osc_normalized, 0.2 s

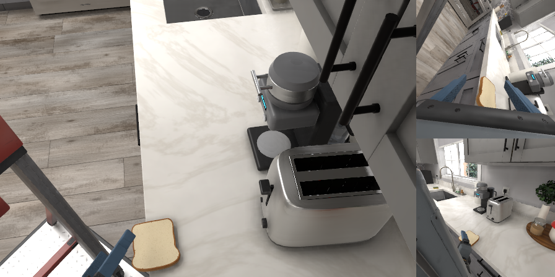R 369 152 45, -27 90 -36, 43 44 79, 112. Camera 707 33 862, -34 48 -81, 81 58 0

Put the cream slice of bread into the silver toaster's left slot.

[0.000, -0.001, -0.007, 0.027, -0.025, -0.002, -0.76]
